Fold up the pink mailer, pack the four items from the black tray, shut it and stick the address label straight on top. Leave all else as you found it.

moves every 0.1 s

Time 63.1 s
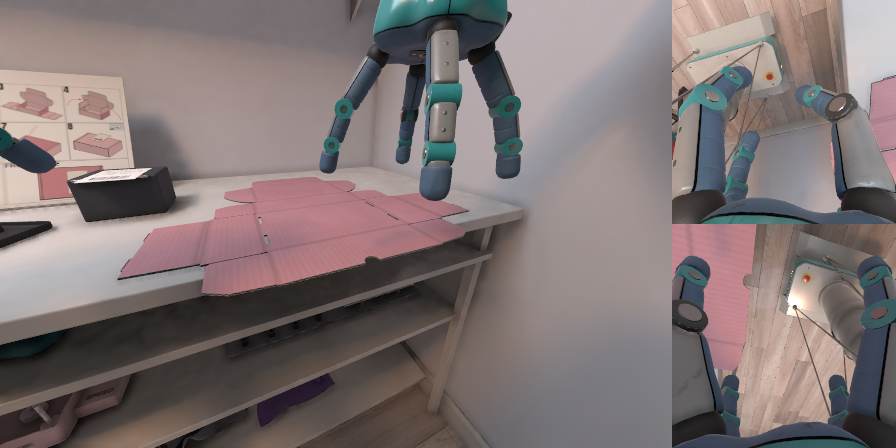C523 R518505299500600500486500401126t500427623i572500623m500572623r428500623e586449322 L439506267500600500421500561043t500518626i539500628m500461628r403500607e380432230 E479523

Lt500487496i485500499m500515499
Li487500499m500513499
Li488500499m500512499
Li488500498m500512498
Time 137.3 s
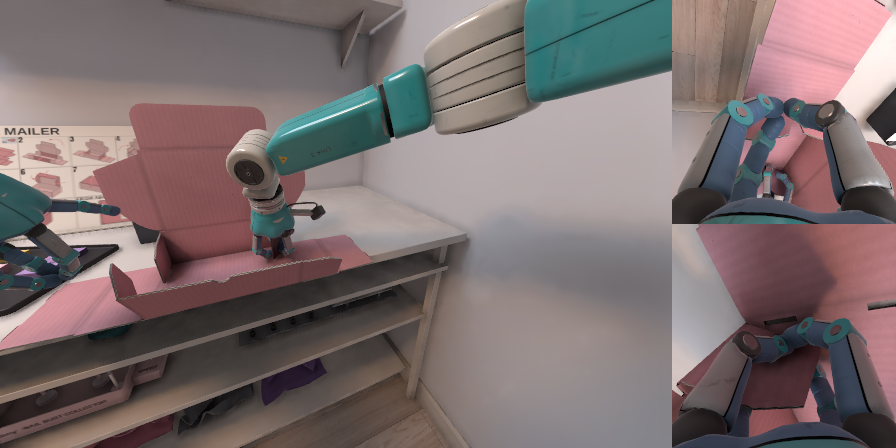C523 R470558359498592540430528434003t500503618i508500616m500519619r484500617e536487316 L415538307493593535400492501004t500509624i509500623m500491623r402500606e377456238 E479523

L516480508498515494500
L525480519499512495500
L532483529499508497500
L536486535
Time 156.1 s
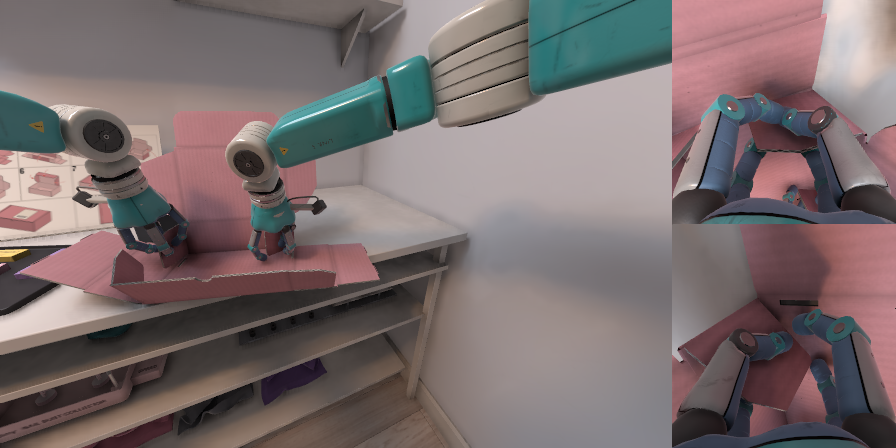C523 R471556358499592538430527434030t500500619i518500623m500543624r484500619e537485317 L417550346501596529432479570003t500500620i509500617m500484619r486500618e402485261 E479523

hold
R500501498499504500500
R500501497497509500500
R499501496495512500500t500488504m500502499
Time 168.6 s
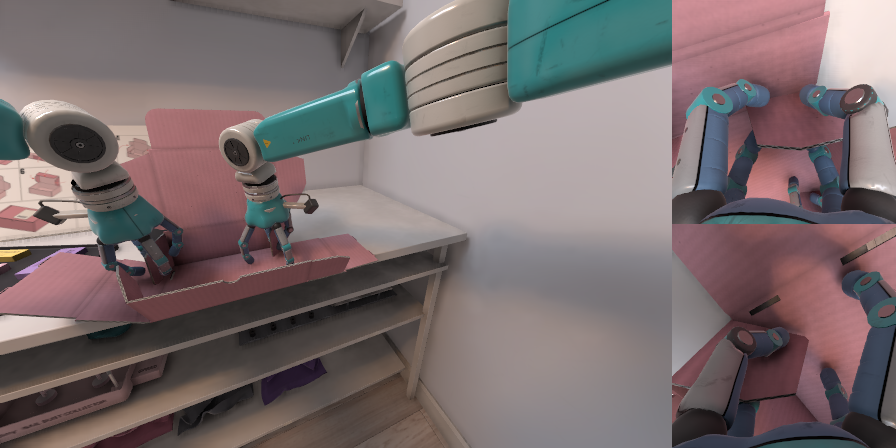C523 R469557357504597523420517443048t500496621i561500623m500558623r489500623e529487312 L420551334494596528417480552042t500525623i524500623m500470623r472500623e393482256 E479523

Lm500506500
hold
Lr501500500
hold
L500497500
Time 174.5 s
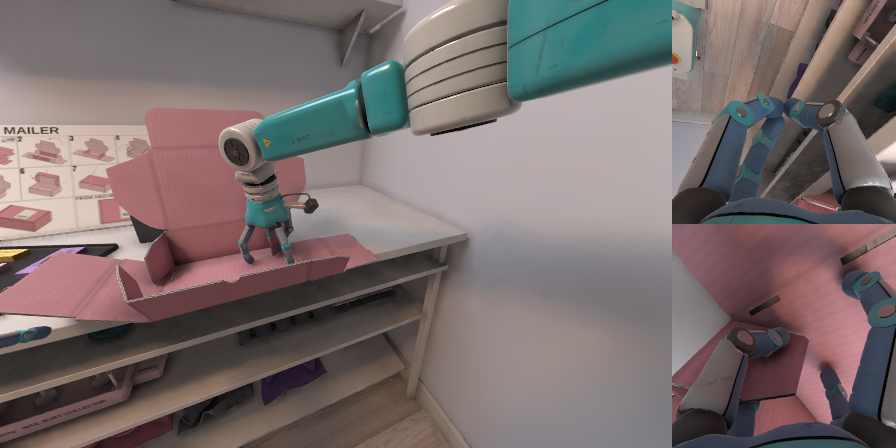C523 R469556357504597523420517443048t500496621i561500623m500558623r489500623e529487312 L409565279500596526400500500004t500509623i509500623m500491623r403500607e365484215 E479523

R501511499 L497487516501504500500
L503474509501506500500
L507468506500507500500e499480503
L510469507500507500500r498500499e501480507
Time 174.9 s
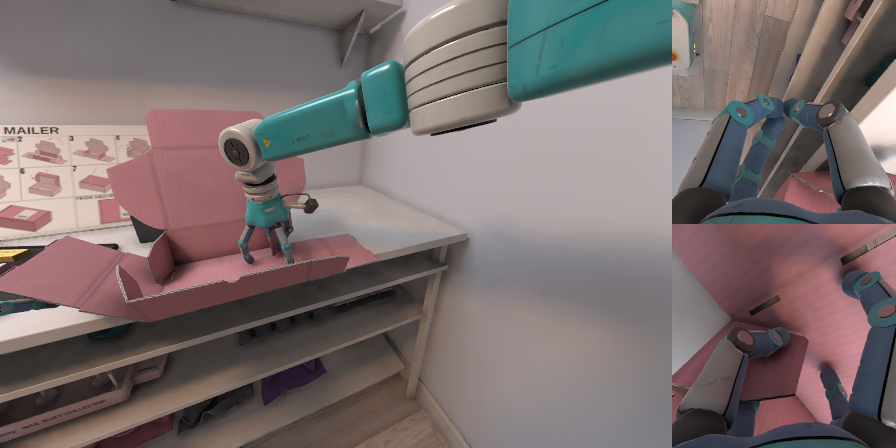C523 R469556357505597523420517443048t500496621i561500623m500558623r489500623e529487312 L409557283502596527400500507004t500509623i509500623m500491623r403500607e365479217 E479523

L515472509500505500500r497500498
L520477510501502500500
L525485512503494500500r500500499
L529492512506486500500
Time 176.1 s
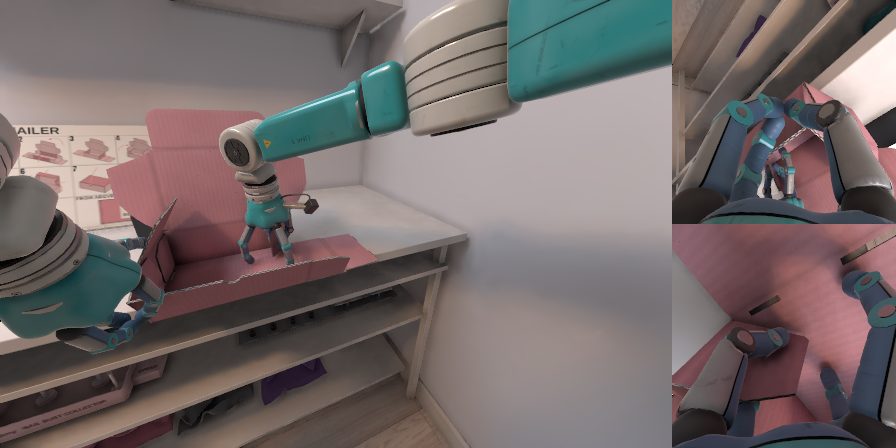C523 R469557357504597523420517443048t500496621i561500623m500558623r489500623e529488312 L442548300482587545408501462004t500509623i509500623m500491623r405500608e390512240 E479523

L507504529503498502500r499500499
L498503531500502501500r496500497
L495501521
Lt500499499r496500496
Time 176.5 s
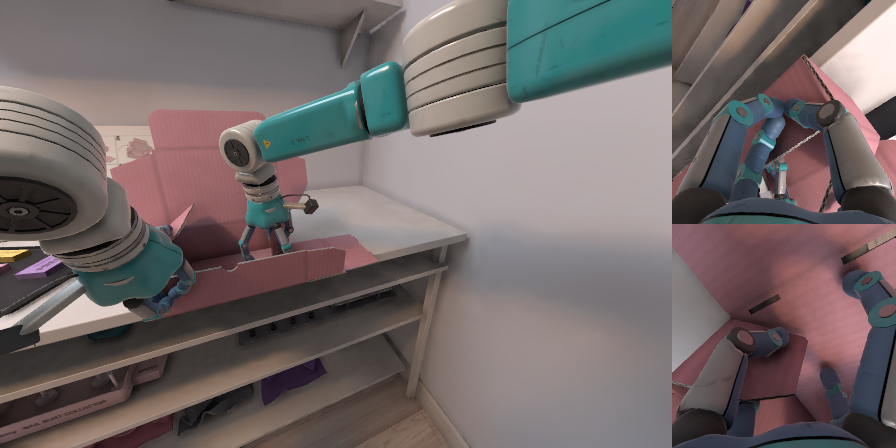C523 R469557357505597523420517443048t500496621i562500623m500558623r489500623e529488312 L442549310479585548408500460004t500509623i509500623m500492623r401500606e395513244 E479523

Lr497500497
Lt500498499r498500498
L500501502t500499500
L499501504r501500500
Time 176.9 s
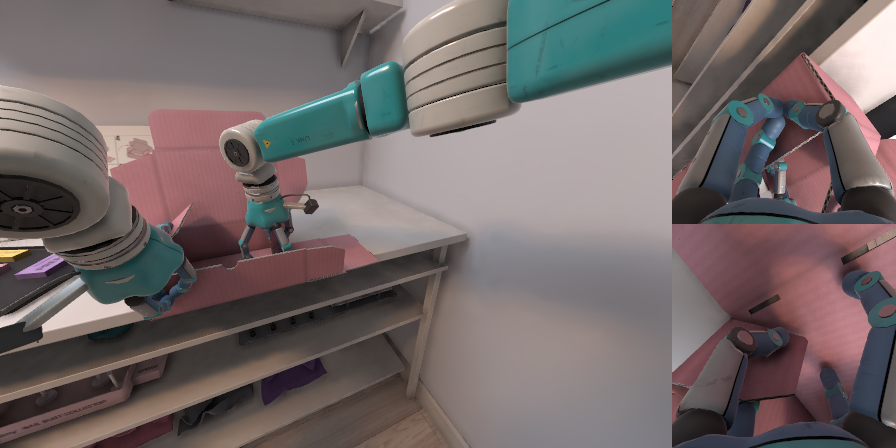C523 R469557357505597523420517443048t500496621i561500623m500558623r489500623e529488312 L442549311480585548408500460003t500508623i509500623m500492623r400500604e395513244 E479523

L498500505t500501500r502500502
L498500504
hold
hold
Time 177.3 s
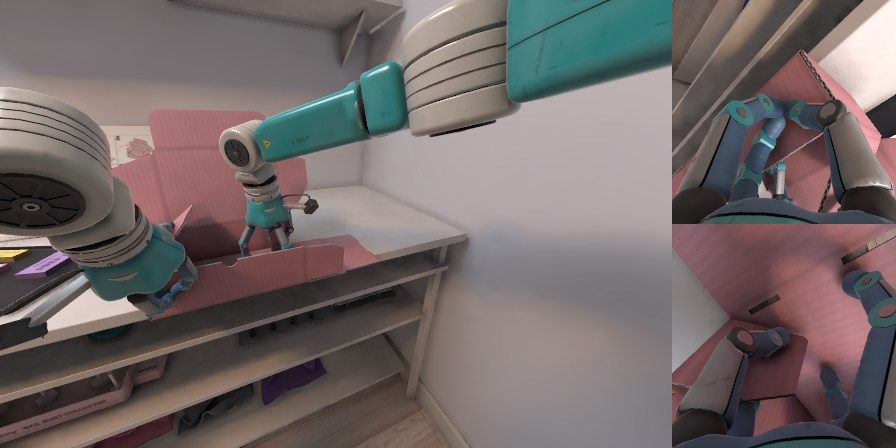C523 R469557357505597523419517443048t500496621i561500623m500558623r489500623e529488312 L442549312480585548408500460003t500508623i509500623m500492623r400500605e395513244 E479523

L501507503490511498500
L504513504482520495500
L503509504486515496500r502500502
L501503502494506498500t500499501r504500504
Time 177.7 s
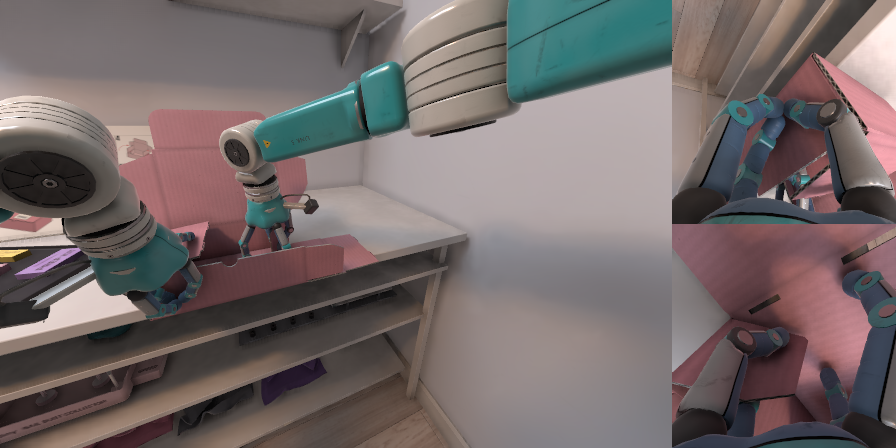C523 R469557357505597523419517443048t500496621i561500623m500558623r489500623e529488312 L444552312491593536403500477004t500509623i509500623m500492623r400500604e395511245 E479523

hold
hold
hold
Lr503500503
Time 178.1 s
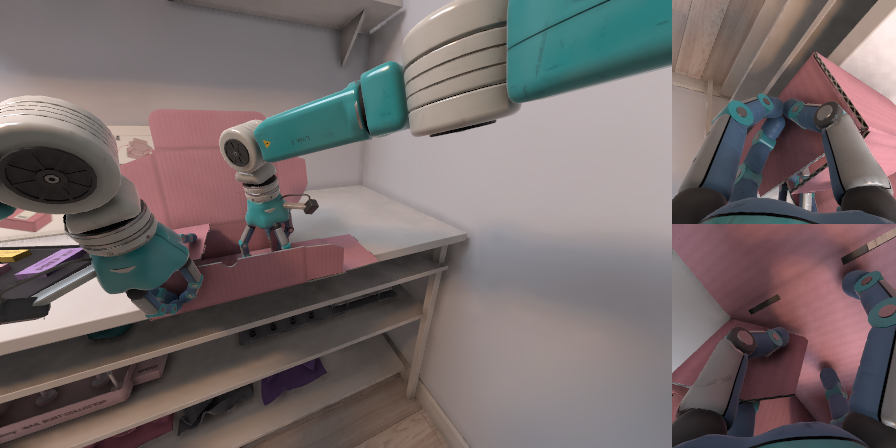C523 R469557357505597523419517443048t500496621i561500623m500558623r489500623e529488312 L444553313492593535402500478003t500508624i509500623m500492623r401500605e394511245 E479523

Lt500501499r503500502
L498502500497503500500
L494504498490510499500
L489505495485518499500
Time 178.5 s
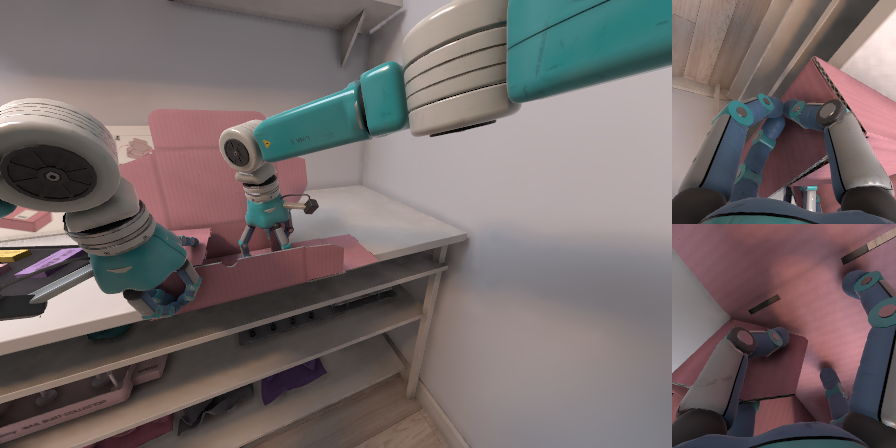C523 R469557357505597523419517443048t500496621i561500623m500558623r489500623e529488312 L443553312494594533402500481003t500508623i509500623m500492623r403500607e394510245 E479523

L485504492489526500500t500500501r498500498
L482501490495530500500r496500497
L482501487498532500500t500501502
L484500489499532499500r497500498
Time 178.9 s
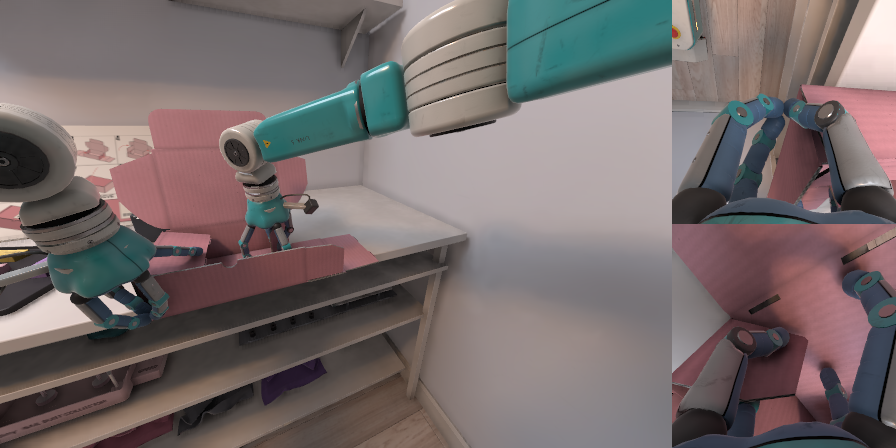C523 R469557357505597523420517443048t500496621i561500623m500558623r489500623e529488312 L436554307505598521403499526004t500509624i509500623m500492623r398500603e387506241 E479523

L484500495499532499500t500500499r503500503
L483500505499531500500r503500503
L487501509500522500500r502500502
L494500506500510500500r500500499
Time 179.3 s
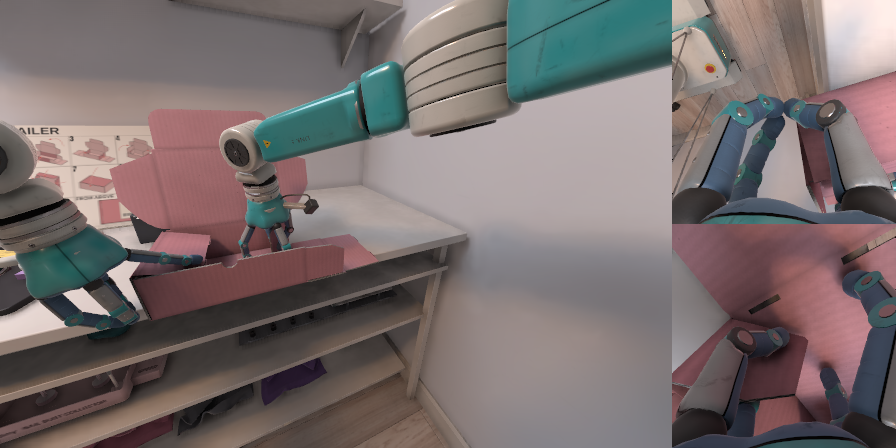C523 R469557357504597523420517443048t500496621i561500623m500558623r489500623e529488312 L430555308513598517422500562004t500509623i509500623m500492623r400500605e383502238 E479523

L499500501r499500499
hold
L499499501500501500500
L495500508500507500500r501500500
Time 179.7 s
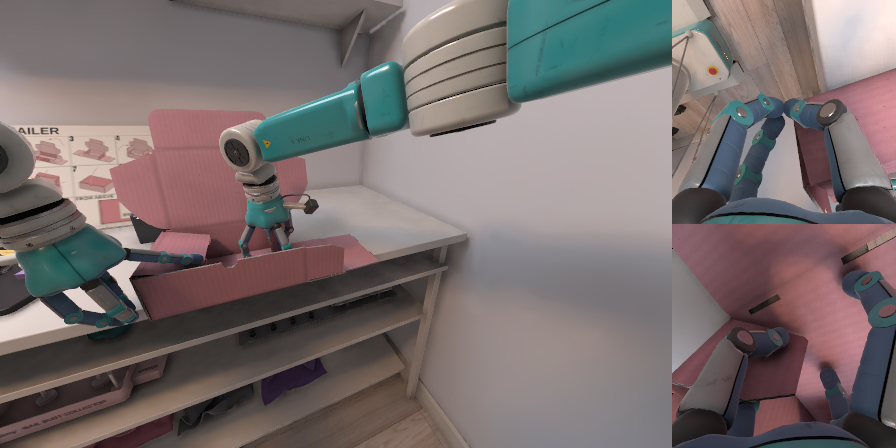C523 R469557357505597523419517443048t500496621i561500623m500558623r489500623e529488312 L429555308514598516424500564004t500509623i509500623m500492623r399500603e383502238 E479523

L490501516499514500500
L487502523499519501500
L485501527500521501500r499500499
L485500529500520501500r498500498
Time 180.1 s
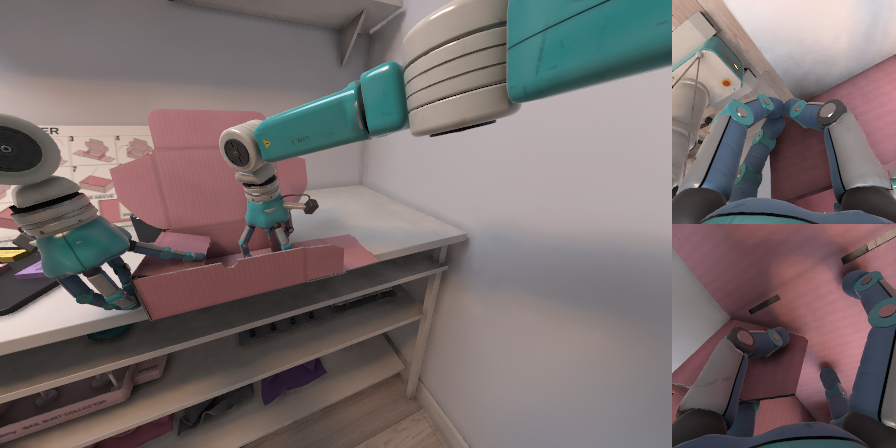C523 R469557357505597523419517443048t500496621i561500623m500558623r489500623e529488312 L424555316517598512443500582004t500509623i509500623m500492623r401500605e386500244 E479523

L487499530499518502500
L496500524495513510500r501500500
L504502516492507518500
L506502508494503515500r501500501
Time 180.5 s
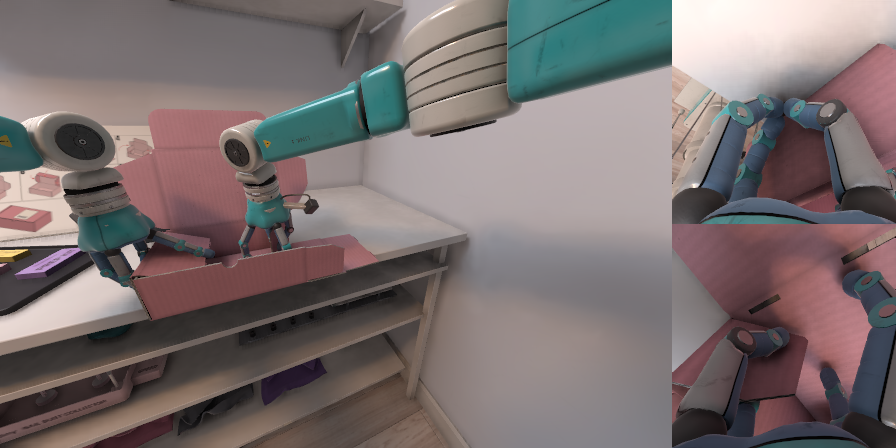C523 R469557357504597523420517443048t500496621i562500623m500558623r489500623e529488312 L422556326506600502460500592004t500509623i509500623m500492623r400500605e397495256 E479523

L502501503r499500499
L499500500499499502500
Lr499500499
L501500501500500501500
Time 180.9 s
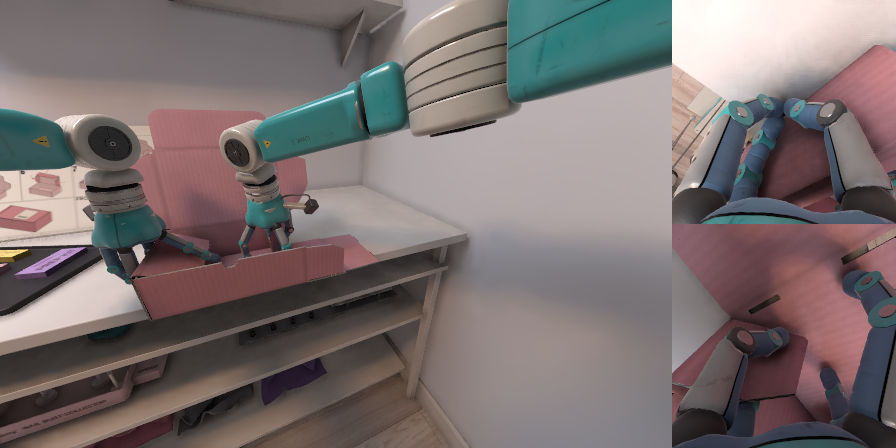C523 R469557357504597523419517443048t500496621i561500623m500558623r489500623e529488312 L422556326501600500460500592004t500509623i509500623m500492623r399500604e400494258 E479523

Lr501500501
L500500500
Lt500498500
Lt500492499i501500502m500499502r518500515
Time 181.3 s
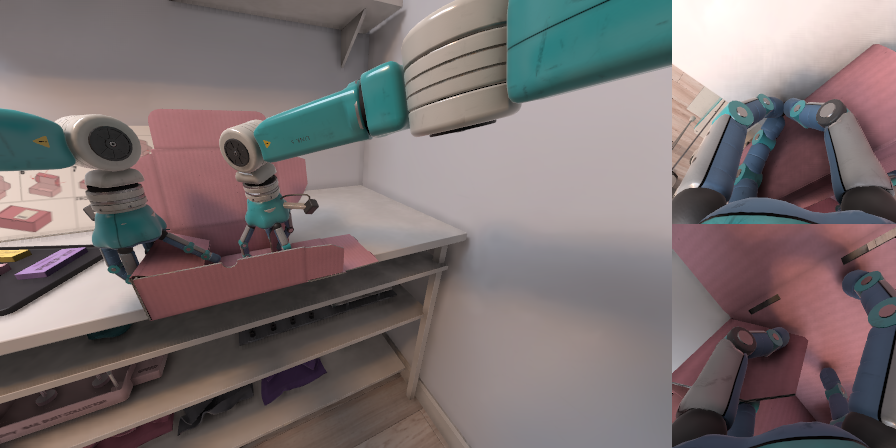C523 R469557357505597523419517443048t500496621i561500623m500558623r489500623e529488312 L422556327500600500460500592004t500509623i509500623m500492623r399500604e400494258 E479523

Lt500479494i509500506m500494505r544500526
Lt500472489i508500506m500495505r571500525
Lt500475487i503500503m500490505r568500515
Lt500484490i498500501m500498502r545500506
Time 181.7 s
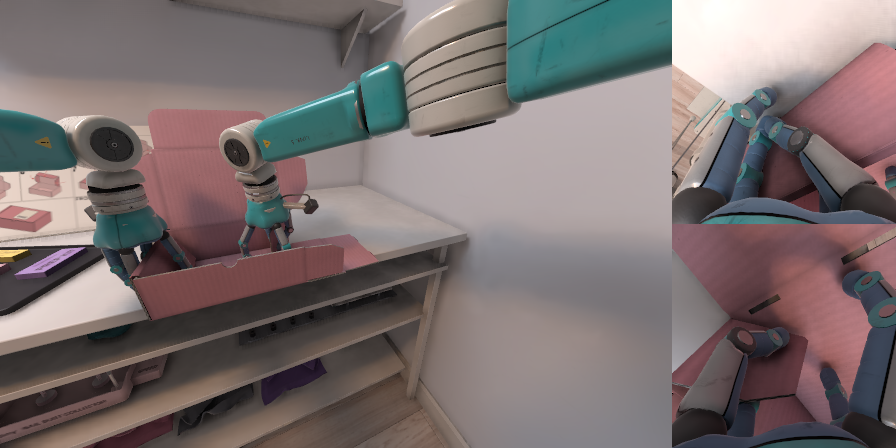C523 R469557357505597523419517443048t500496621i561500623m500558623r489500623e529488312 L423556326500600500460500592000t500485617i517500630m500480630r453500632e401494258 E479523

Lt500489492i499500500m500499501r528500499
Lt500494495i501500501r527500498
Lt500492493r524500498
Lt500492493m500506499r526500497
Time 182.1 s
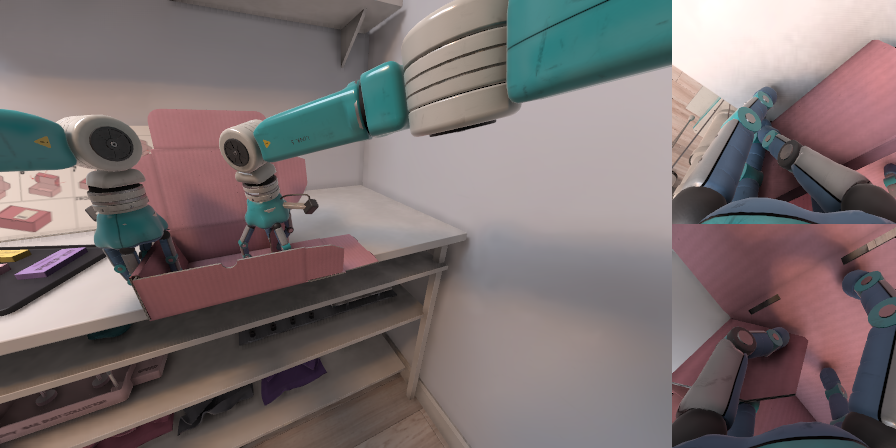C523 R469557357504597523419517443048t500496621i561500623m500558623r489500623e529488312 L423556327501600500460500592000t500481614i517500630m500475632r462500633e400494258 E479523

L496499501m500507499r527500496
L495499503499501501500t500491492m500508498r526500495
L495499503t500492491m500509498r525500494
Lr521500494
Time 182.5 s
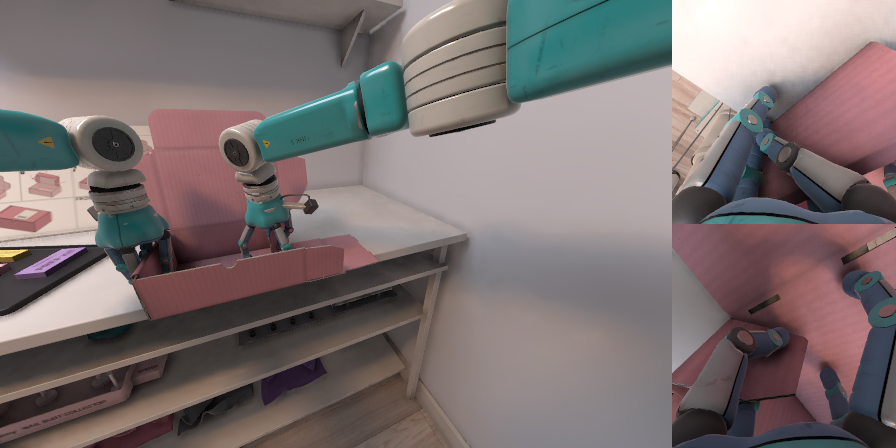C523 R469557357505597523419517443048t500496621i562500623m500558623r489500623e528488312 L423556327501600500462501592000t500479612i518500631m500475632r479500631e401494259 E479523

Lt500494493m500506499r519500494
Lm500506498r520500493
Lt500496496i503500500m500508498r517500494
Lt500521513i508500501m500480500r487500501
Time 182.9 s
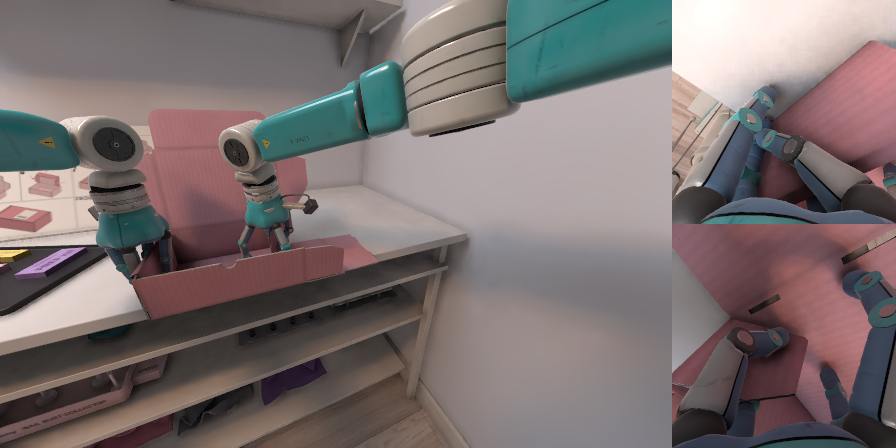C523 R469557357505597523419517444048t500496621i562500623m500558623r489500623e528488312 L423556327501600500462500592000t500480612i519500631m500475631r480500631e401494258 E479523

Lt500518511m500480501
Lt500521512i510500501m500480500r487500501
L499499501500500501500t500527510i513500501m500481498r486500500
L500499500t500526508i515500501m500481497r486500500
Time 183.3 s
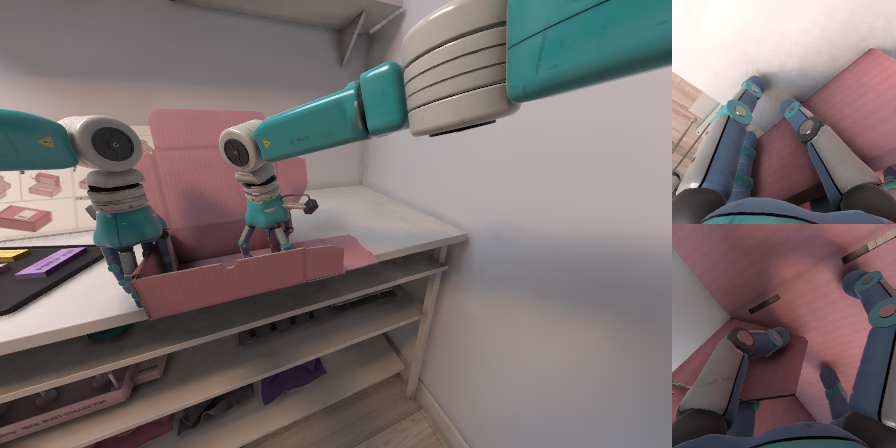C523 R469557357505597523419517443048t500496621i562500623m500557623r489500623e529488312 L422556327500600500461500592048t500511629i532500632m500450631r468500633e401494259 E479523

Lt500522504i515500500m500481496r486500500
Lt500520501i512500499m500482494r486500499
Lt500523500i508500499m500485494r486500499
Lt500527498i508500499m500488495r490500499
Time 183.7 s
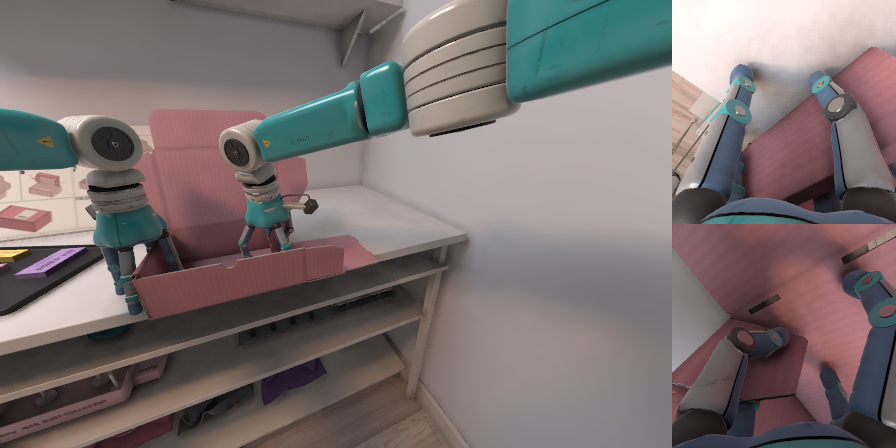C523 R469557357505597523419517443048t500496621i562500623m500557623r489500623e529488312 L422556327500600500461500592096t500539632i542500632m500430625r455500632e401494258 E479523

Lt500529496m500487493
Lt500529493i508500499m500488494r493500499
Lt500528490i508500499m500489494r493500498
Lt500526487i508500499m500489493r493500498
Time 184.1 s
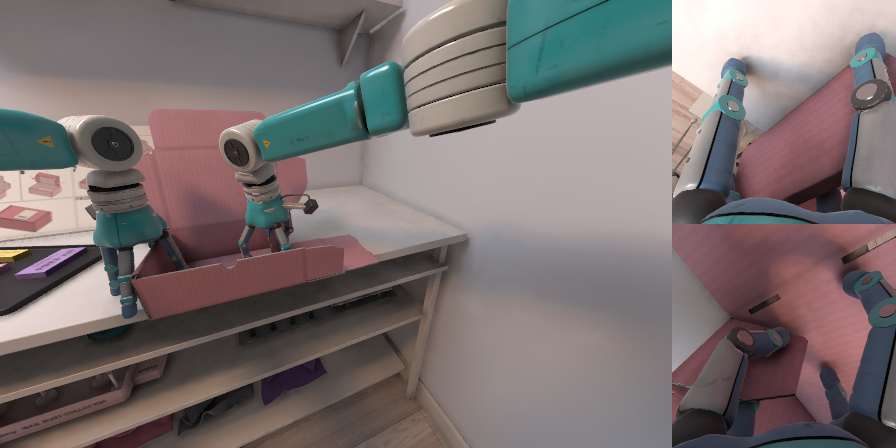C523 R469557357505597523419517443048t500496621i562500623m500557623r489500623e529488312 L422556327500600500461500592126t500572625i548500632m500417619r448500631e401494258 E479523

L501503500t500521486i507500498r493500498
L502508499t500517486i507500498m500494495r492500498
L502511498t500513488i507500498m500494495
L502511498t500506494i508500498m500494495r492500498
